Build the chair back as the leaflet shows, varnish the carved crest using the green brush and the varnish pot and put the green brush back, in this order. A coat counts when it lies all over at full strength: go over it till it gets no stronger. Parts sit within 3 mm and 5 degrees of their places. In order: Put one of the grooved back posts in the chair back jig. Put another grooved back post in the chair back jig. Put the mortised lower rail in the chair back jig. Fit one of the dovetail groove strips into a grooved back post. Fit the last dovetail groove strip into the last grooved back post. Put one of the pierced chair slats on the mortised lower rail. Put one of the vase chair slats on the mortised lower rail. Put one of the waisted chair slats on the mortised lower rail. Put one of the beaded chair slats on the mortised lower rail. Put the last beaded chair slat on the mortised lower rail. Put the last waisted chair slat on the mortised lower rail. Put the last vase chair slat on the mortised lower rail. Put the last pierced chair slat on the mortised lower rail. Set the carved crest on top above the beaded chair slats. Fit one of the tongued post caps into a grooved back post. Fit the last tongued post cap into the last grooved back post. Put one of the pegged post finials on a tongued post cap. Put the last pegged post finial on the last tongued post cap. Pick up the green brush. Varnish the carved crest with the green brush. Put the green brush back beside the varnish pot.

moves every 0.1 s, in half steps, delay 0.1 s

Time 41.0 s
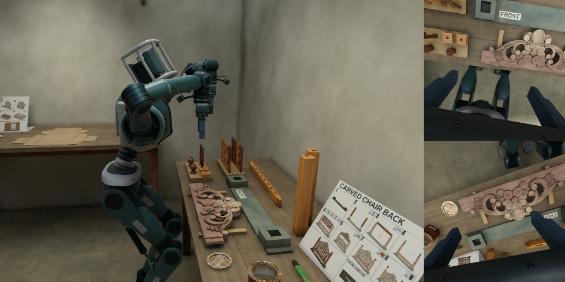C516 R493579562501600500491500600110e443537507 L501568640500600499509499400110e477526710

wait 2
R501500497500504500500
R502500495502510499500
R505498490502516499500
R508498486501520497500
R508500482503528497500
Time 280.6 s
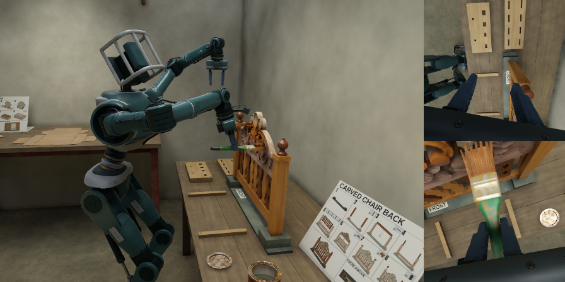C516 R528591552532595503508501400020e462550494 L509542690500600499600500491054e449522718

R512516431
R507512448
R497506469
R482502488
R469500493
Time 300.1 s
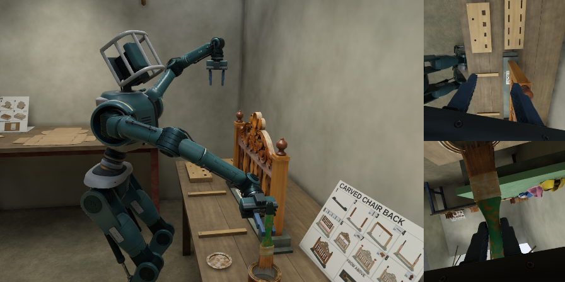C516 R546626454517531406598500517020e471572502 L509542690500600499600500491054e449522718

R502570499
R503554501
R501538502
R500518500
R500504500
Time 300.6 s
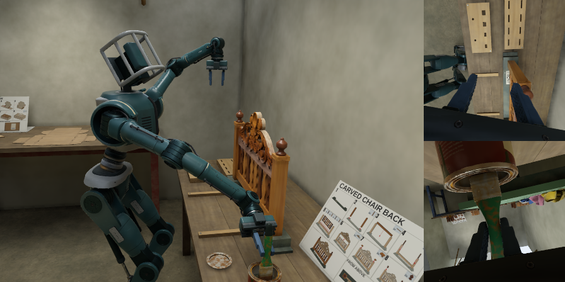C516 R546642454516532407599499517020e474584509 L509542690500600499600500491054e449522718

R500484500
R500466500
R500444500
R499430498
R499424498
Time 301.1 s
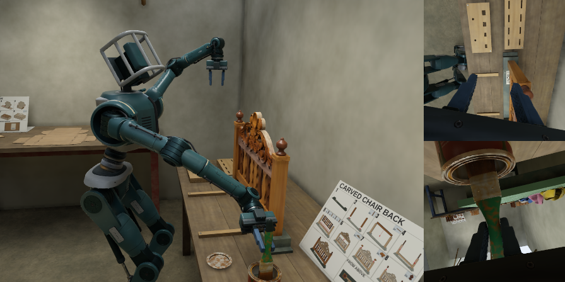C516 R546636454517532407598499518020e473579506 L509542690500600499600500491054e449522718

R500428500
R497444508503504497500
R493462516510508492500
R483476534522518485500
R476488554535528480500
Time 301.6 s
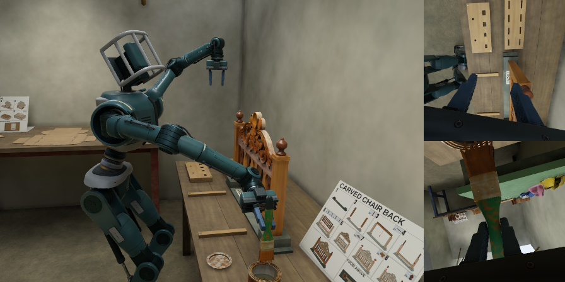C516 R545620456515535407599496515020e470567500 L509542690500600499600500491054e449522718

R472492571544534474500
R469496579545536472500
R467496586545538472500
R467496590545538472500
R468496599547538473500
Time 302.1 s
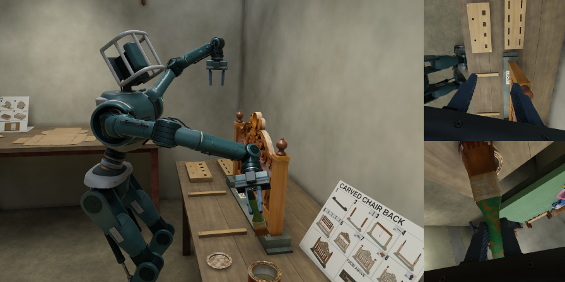C516 R538617475502565424594474480020e467562497 L509542690500600499600500491054e449522718

R466496601547538473500
R469494602547536471500
R471494602547538471500
R475494600547538473500
R477496599547536473500
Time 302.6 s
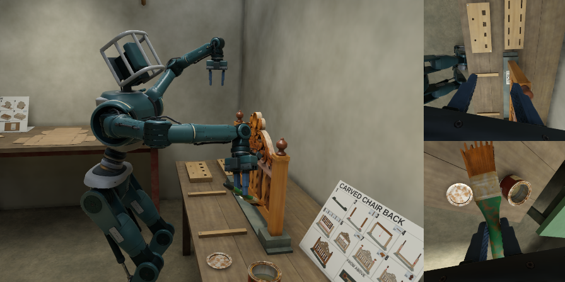C516 R529615501503591458572469438020e461561490 L509542690500600499600500491054e449522718

R481494595547536473500
R487492587547536473500e466506474
R493492582547536473500
R501492575544534474500
R508496553531526481500
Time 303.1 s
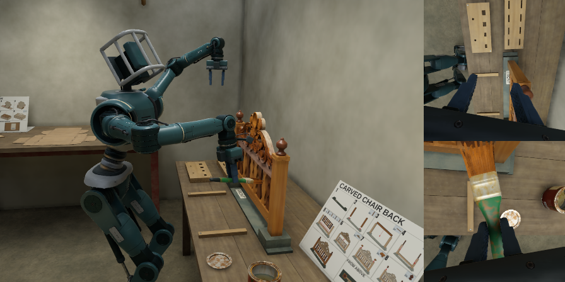C516 R525613526520598497541488409020e453563484 L509542690500600499600500491054e449521718

R513496534519514488500
R511498517509506495500
hold
hold
hold
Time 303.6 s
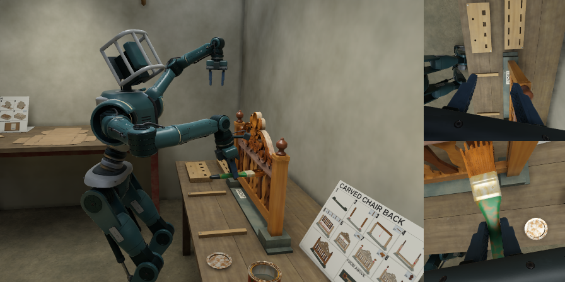C516 R527612534530595509528500404020e451565483 L509542690500600499600500491054e449522718

hold
R511500502
R522498502500498500500
R522498502
R518498497
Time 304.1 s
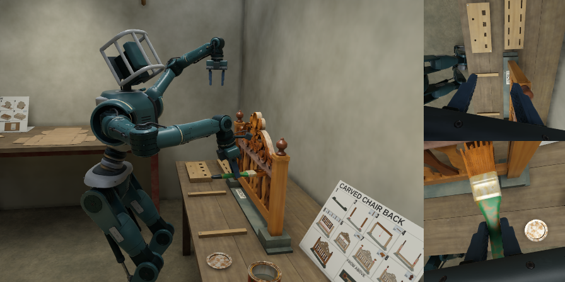C516 R529612534530595509528500404020e453565484 L509542690500600499600500491054e449521718

R512498482
R510498466
R505500470
R503500490
R497500525
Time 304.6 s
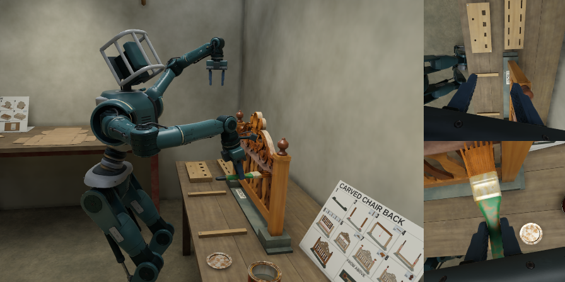C516 R532612529530595510529501404020e453566484 L509542690500600499600500491054e449521718

R491500555
R489500575
R487500582
R487500587e535490529
R486500585
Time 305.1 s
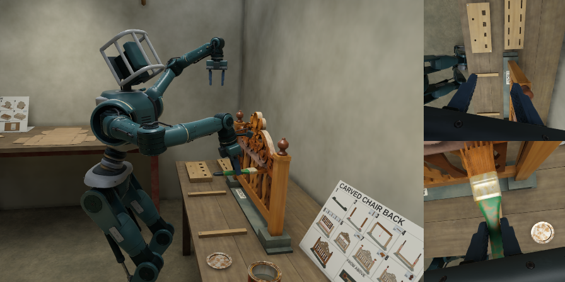C516 R530612544530595509528500404020e458566488 L509542690500600499600500491054e449521718

R485498588
R487498587
R487500587
R487500587
R486500585
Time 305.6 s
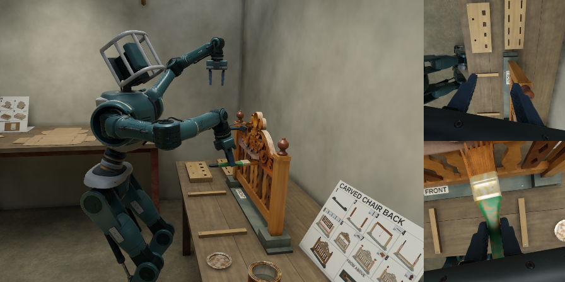C516 R525612567530595509528500404020e469564499 L509542690500600499600500491054e449522718

R485500583
R485500583
R486500585
R488500584e532492565
R488500584e528492566
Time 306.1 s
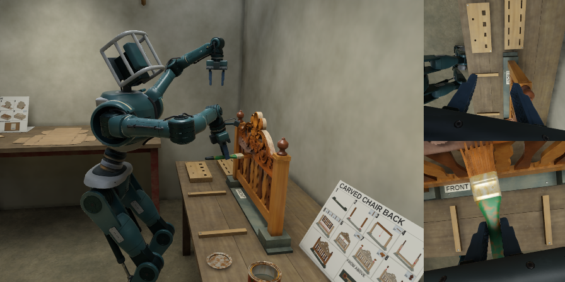C516 R521612590530595509528500404020e479563515 L509542690500600499600500491054e449522718

R486500585e525496570
R486500585e521494576
R486498585e517492577
R486500585
R486500585
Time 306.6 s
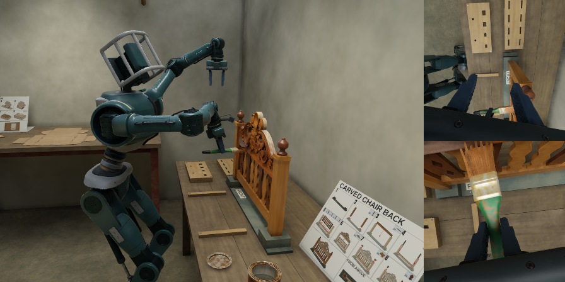C516 R517612613529595509528500404020e485561535 L509542690500600499600500491054e449522718

R486502585
R486500585
R486498580
R489498566501502497500
R494500550501506497500
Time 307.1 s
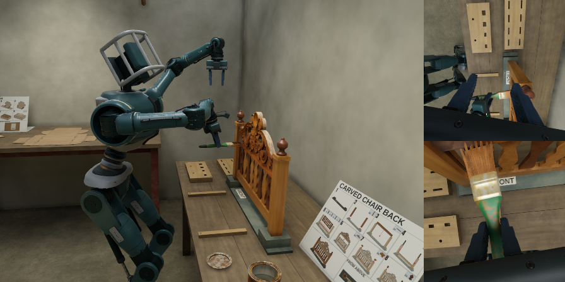C516 R513612636529595509528500404020e486561557 L509542690500600499600500491054e449522718

R494500541502520499500
R496500538502532499500
R496500523500526500500
R500500500500512500500
R507500467500506500500
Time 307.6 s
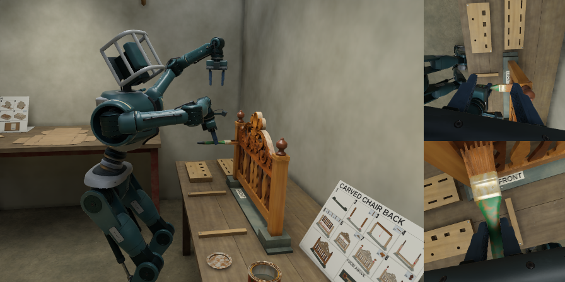C516 R511612647531595504510501401020e483561570 L509542690500600499600500491054e449522718

R510500444
R509500445
R503500458
R491500476
R476502488
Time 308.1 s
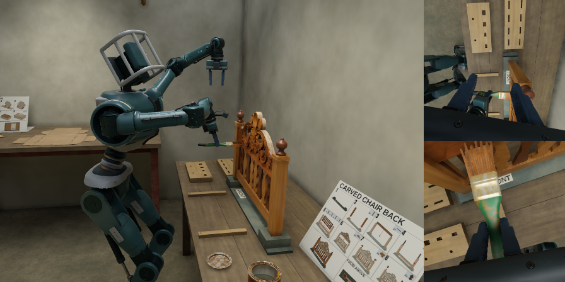C516 R512612636531595503508501400020e486560560 L509542690500600499600500491054e449522718

R461504489500498500500
R457508483
R469526465500494500500
R485546450500490500500
R497560437501488502500
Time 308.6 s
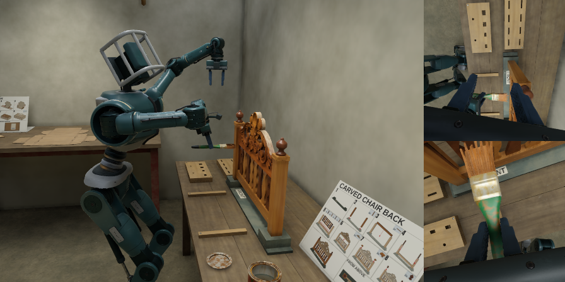C516 R504615631532595504510501401020e486561553 L509542690500600499600500491054e449522718

R501566431499488503500
R502550445
R502530467
R501514487
R500506496
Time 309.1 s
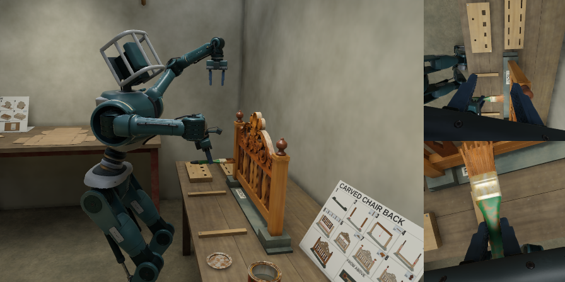C516 R504628616531595506517501402020e486568538 L509542690500600499600500491054e449522718

hold
hold
R501500487
R504502466
R507506435500506500500
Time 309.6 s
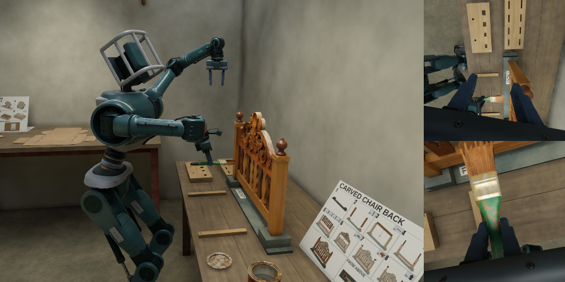C516 R504629614531595506517501402020e486568536 L509542690500600499600500491054e449522718

R509510406500514500500
R511512386500526500500
R511514375500538500500
R512514371498548501500e457498412
R513514373498552501500
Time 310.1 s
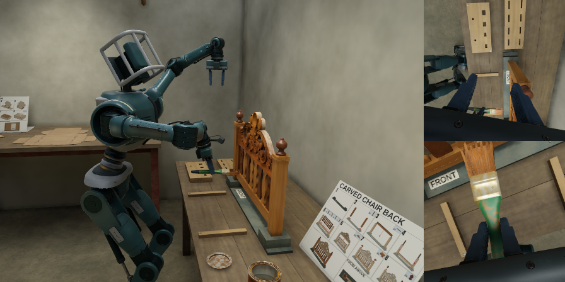C516 R507632589531595501499501400020e479570515 L509542690500600499600500491054e449522718

R513514373498554501500
R511514373500554500500
R510514372500554500500
R509514370498554501500e443500443
R510514372498554501500e447496452
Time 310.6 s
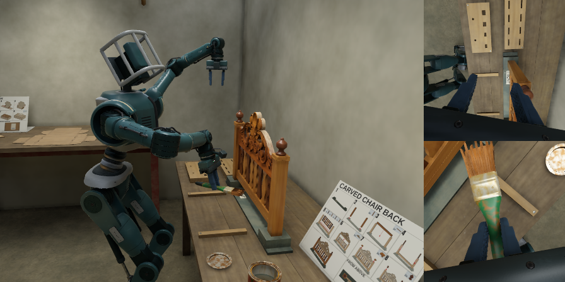C516 R510636554527595486451501413020e465571494 L509542690500600499600500491054e449522718

R510514372499554498500e447500458
R510514372499552498500e449504464
R509512374500552500500e453502469
R507514375498554501500e466502479
R509514374498554501500
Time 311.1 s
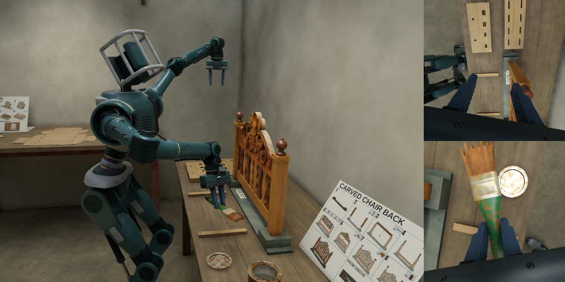C516 R513640519517595475415501448020e451571483 L509542690500600499600500491054e449522718

R510512376500552500500
R507514375500552500500
R510514376497548499500
R510514378497542499500
R509512387499530498500
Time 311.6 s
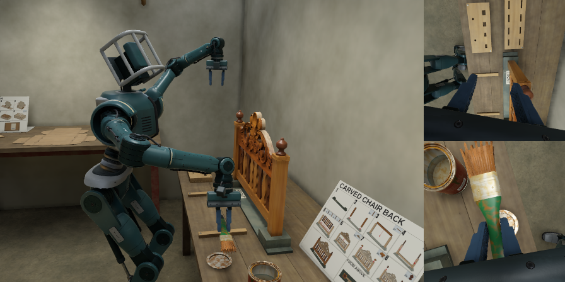C516 R516644484502595470400501495020e445573480 L509542690500600499600500491054e449522718

R508510398500518500500e508502505
R508508426498508501500e509498507
R507504457497502499500
R505500481
R502498495
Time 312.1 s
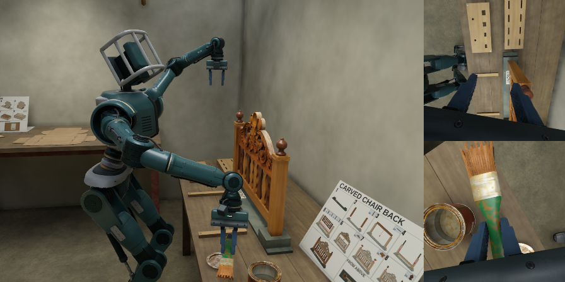C516 R518647461497595470401501512020e447574481 L509542690500600499600500491054e449522718

R501500502500500500500
hold
R500500500 B501499501
B505496506
B512489516
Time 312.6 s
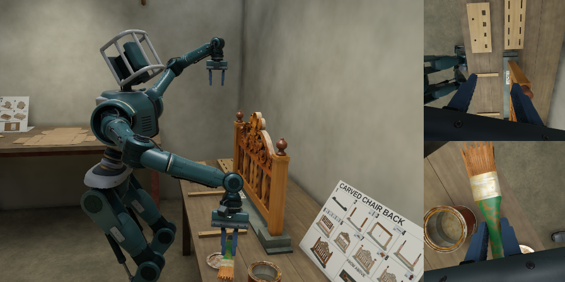C516 R518646460497595469401501512020e447574481 L509542690500600499600500491054e449522718

B521482527
B529476536
B534472543
B536470546
B536470546
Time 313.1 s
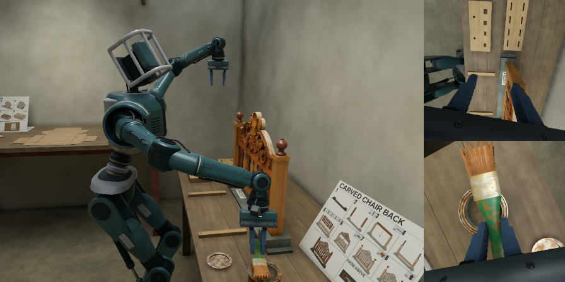C516 R544647462500595469400501501020e472574476 L511542690500600499600500502054e448522711

B533472542
B528476535
B521482527
B512490517
hold
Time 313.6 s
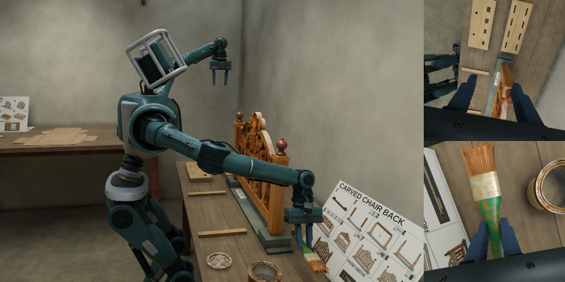C516 R580647470505595470401500487020e506574472 L514542690500600499599500517054e448522702

hold
hold
hold
hold
hold
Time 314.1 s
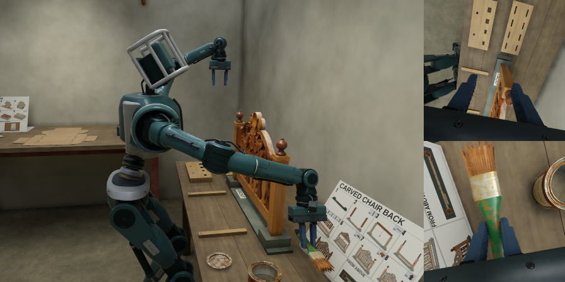C516 R582647471505595470401501486020e508574473 L513542691500600499598500518054e447522702

R500512500
R500528500
R501554502
R501574502
R501584502
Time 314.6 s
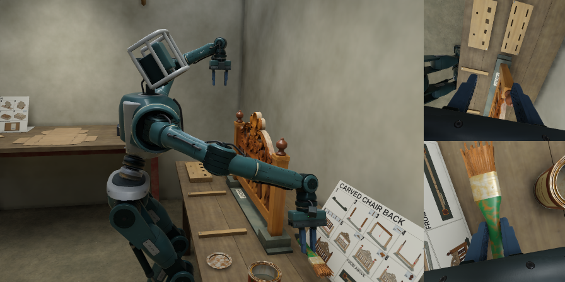C516 R582653471505595470401501486020e510576474 L513542691500600499598500518054e448522702

R503580501
R501560502
R501536502
R500516500
hold
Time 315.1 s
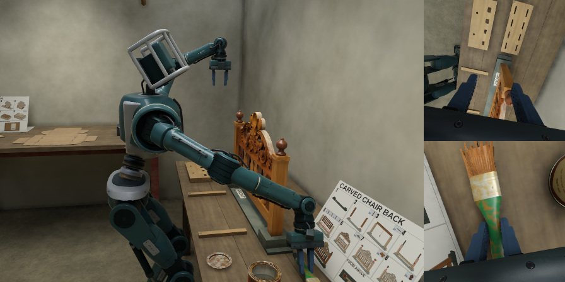C516 R583671471505595470401501486020e513585480 L514542691500600499598500518054e448522702

hold
hold
hold
hold
hold
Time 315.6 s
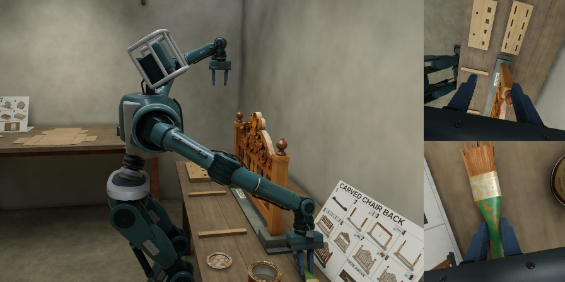C516 R583672471505595470401501486020e513586480 L513542691500600499598500518054e448522702

hold
R499508498
R499516498
R502522499500498500500
R503524501
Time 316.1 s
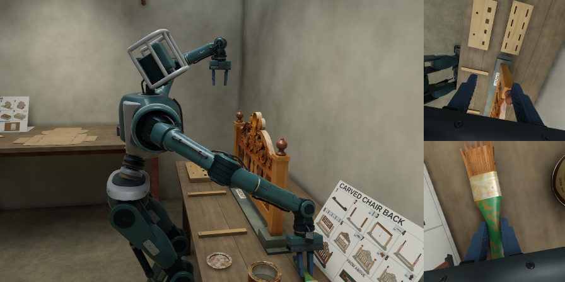C516 R582673471505595470401501486020e513587481 L513542691500600499598500518054e448522702

R502520499
R500514500
R501506502
hold
hold
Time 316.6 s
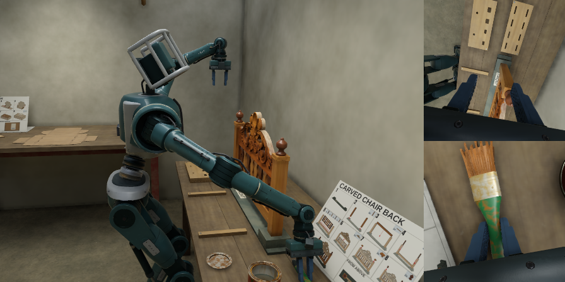C516 R583678471505595470401501485020e514590484 L513542691500600499598500518054e448522702

hold
R499500498500500500526
hold
hold
hold
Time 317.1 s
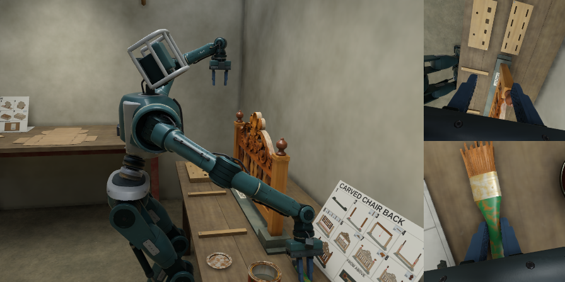C516 R583678471505595470401501485020e514590484 L513542691500600499598500518054e448522702

hold
hold
hold
hold
R500492500
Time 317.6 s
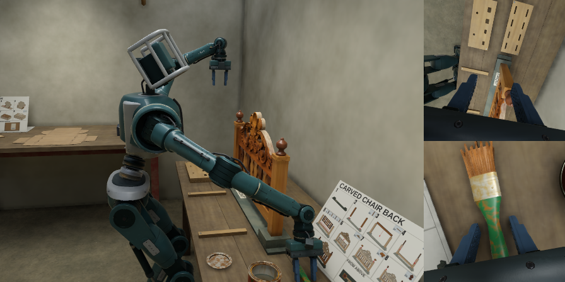C516 R583678471505595470401501485046e514590484 L513542691500600499598500518054e448522702

R500480500
R500460500
R501436502
R500420500
R500416500
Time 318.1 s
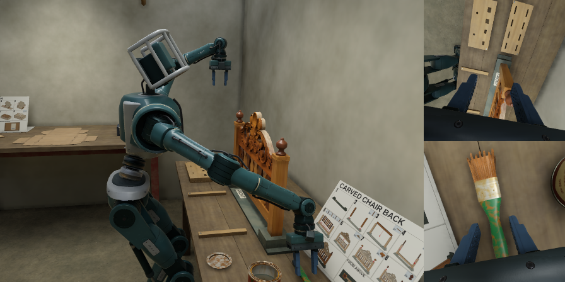C516 R583669471506595470401501485046e513585479 L514542691500600499598500518054e448522702

R500428500
R500450500
R500472500
R500490500
hold
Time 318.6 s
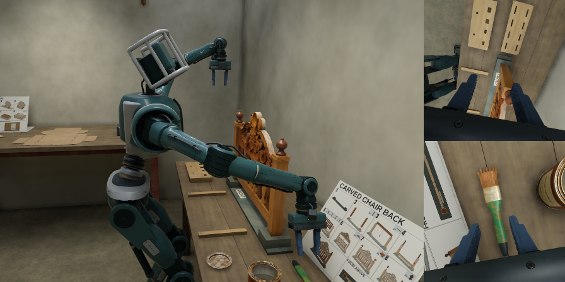C516 R583653471506595470401501485046e510577474 L513542691500600499598500518054e448522702

hold
hold
hold
hold
hold
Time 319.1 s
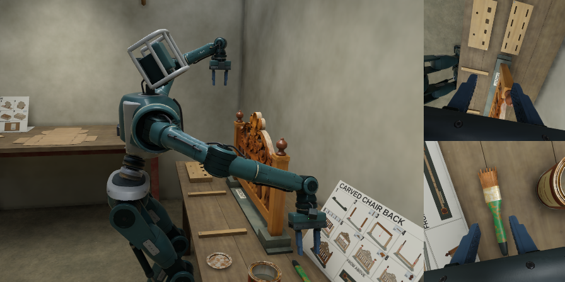C516 R583653471505595470401501485046e510577474 L513542691500600499598500518054e448522702

hold
hold
hold
hold
hold
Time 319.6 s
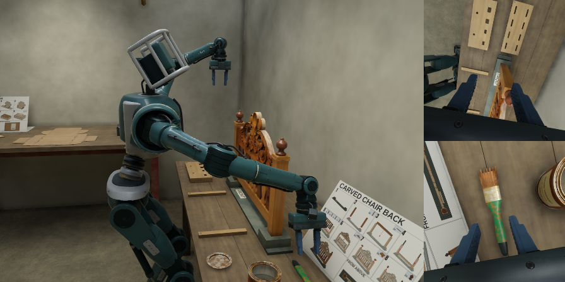C516 R583653471505595470401501485046e510577474 L513542691500600499598500518054e448522702

hold
hold
hold
hold
hold
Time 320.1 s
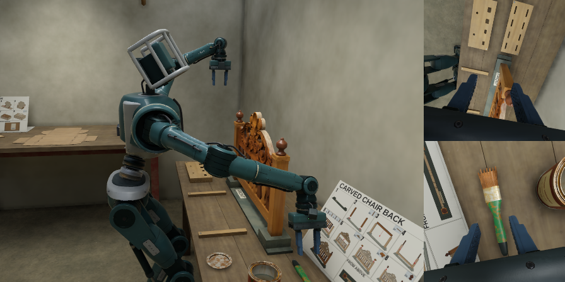C516 R583653471505595470401501485046e510577474 L513542691500600499598500518054e448522702

hold
hold
hold
hold
hold
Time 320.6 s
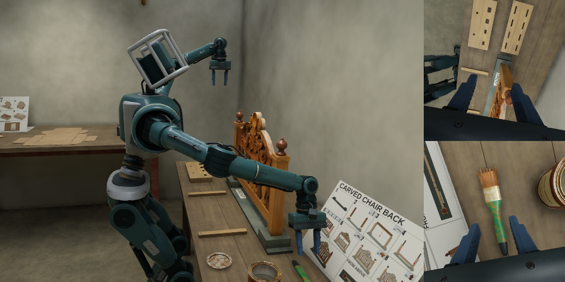C516 R583653471505595470401501485046e510577474 L513542691500600499598500518054e448522702

done
